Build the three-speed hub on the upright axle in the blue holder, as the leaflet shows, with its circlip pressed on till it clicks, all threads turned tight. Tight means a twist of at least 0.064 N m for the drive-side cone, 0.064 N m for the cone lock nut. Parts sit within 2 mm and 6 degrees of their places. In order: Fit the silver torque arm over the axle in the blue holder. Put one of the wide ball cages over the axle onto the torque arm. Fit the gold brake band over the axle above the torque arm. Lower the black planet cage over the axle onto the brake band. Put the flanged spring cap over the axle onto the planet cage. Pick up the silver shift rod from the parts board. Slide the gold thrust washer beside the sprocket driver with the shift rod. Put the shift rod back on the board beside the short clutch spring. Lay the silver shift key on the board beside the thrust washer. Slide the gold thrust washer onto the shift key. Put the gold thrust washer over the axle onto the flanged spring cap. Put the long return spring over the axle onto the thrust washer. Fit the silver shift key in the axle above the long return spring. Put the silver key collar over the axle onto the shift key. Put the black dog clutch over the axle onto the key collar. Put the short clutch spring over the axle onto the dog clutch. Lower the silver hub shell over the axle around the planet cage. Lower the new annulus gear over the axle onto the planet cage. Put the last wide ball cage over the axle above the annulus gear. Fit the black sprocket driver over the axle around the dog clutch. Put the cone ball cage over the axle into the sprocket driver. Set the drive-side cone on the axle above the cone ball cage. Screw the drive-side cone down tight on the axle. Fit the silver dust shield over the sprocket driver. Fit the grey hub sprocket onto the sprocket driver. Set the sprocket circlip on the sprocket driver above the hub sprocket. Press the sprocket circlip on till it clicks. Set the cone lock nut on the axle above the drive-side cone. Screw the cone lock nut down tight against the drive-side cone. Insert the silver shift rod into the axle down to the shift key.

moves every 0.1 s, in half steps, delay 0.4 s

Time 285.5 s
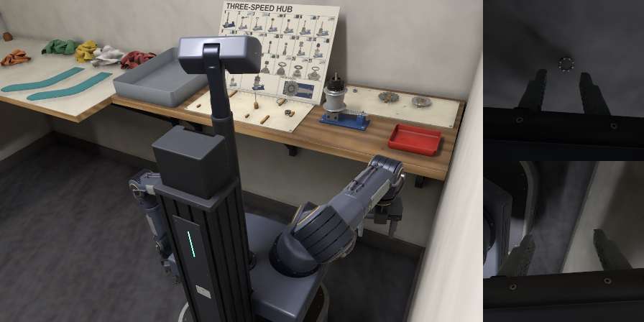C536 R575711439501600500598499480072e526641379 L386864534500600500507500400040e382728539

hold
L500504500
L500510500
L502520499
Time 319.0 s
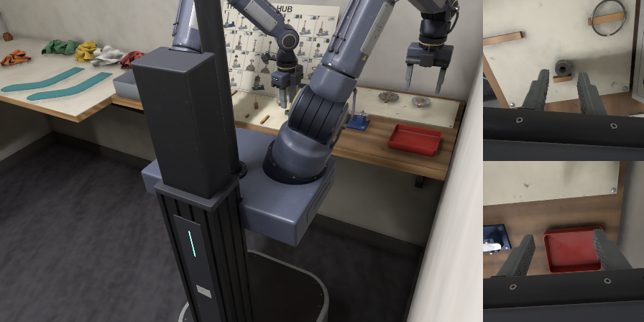C536 R621634507500600500586500448072e571536461 L525656543500600500572500570034e471541536

L499512498501498497500
L497506499501498497466
L497502499500500500500
hold
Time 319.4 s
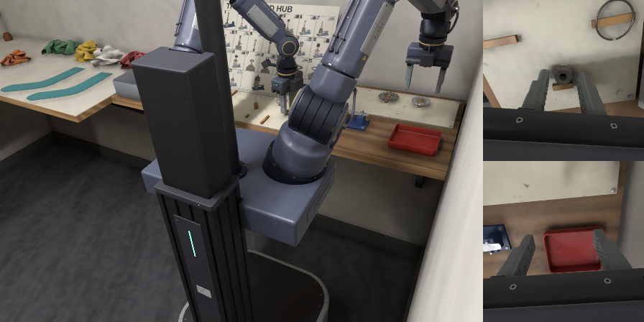C536 R621634508500600500586500448072e571536461 L525662543500600500572500570034e474543538

hold
hold
hold
hold
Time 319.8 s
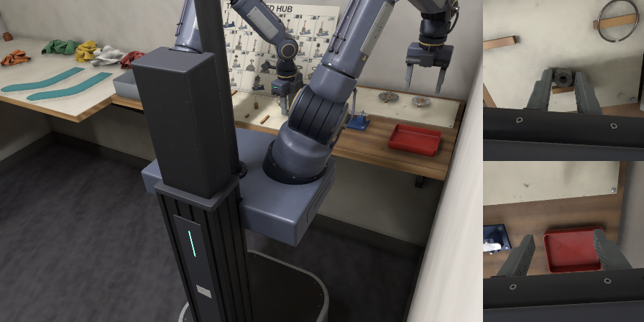C536 R621634507500600500586500448072e571536461 L525663543501600500571499570022e475543538

L495494496
L495488496
L499472494498496501500
L505458493500492500500
L518440491500484500500e478482484
L528430488500476500500e483482480
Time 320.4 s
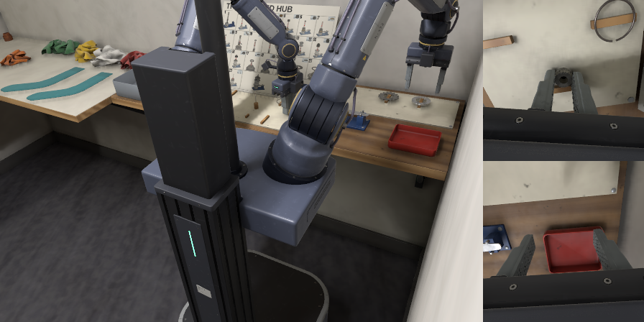C536 R621634508500600500586500448072e571536461 L525662543501600500571499570020e474543538

L540422482500464500500e494480471
L549418477500458500500
L557418475500452500500
L559418475500450500500
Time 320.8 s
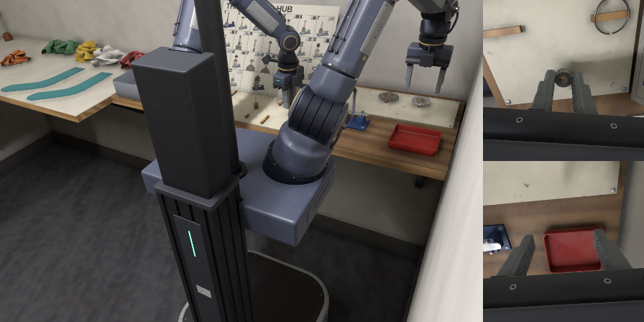C536 R621634507500600500586500448072e571536461 L527655542500600500567500574020e471540535

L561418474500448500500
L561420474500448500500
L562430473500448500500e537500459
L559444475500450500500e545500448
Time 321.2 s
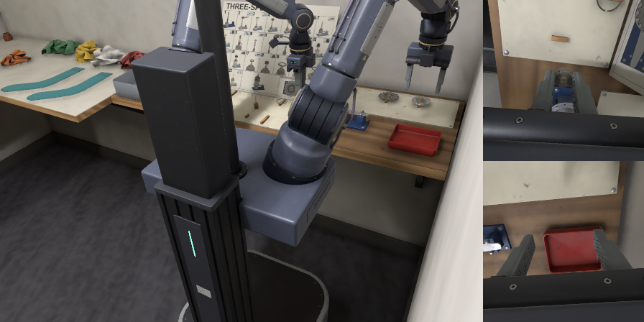C536 R621634507500600500586500448072e571536461 L537638538500600500543500590020e472537529

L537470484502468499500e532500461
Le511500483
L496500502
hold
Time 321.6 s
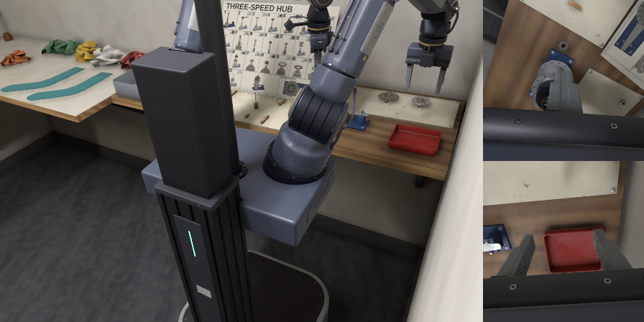C536 R621634507500600500586500448072e571536461 L549623533500600500508500600000e477535521

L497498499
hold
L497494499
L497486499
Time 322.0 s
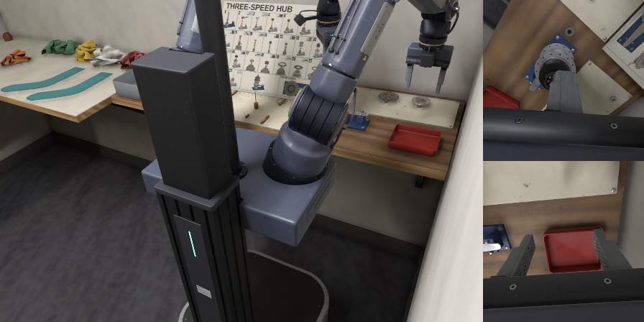C536 R621634507500600500586500448072e571536461 L554619531500600500494500600000e481535516

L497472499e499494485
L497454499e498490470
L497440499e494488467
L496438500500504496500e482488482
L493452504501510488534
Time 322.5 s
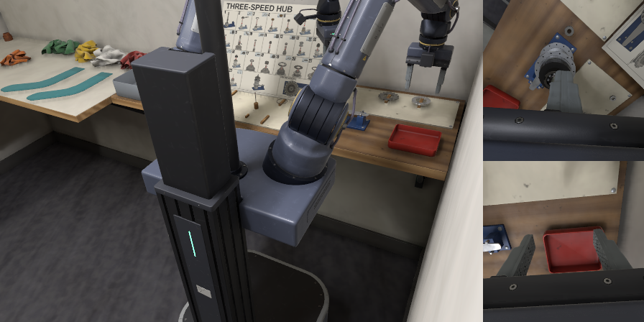C536 R621634507500600500586500448072e571536461 L555618531500600501494499600000e481535516

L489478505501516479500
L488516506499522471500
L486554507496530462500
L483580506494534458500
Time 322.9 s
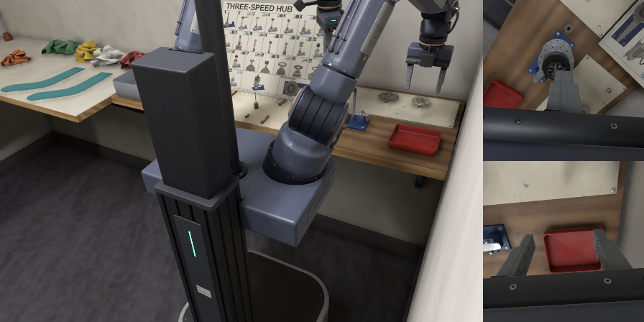C536 R621634507500600500586500448072e571536461 L554608531501600501495499600000e479533510

L482592505493534459500
L484600504491530464500
L486602503492522471500
L489606501494516479500
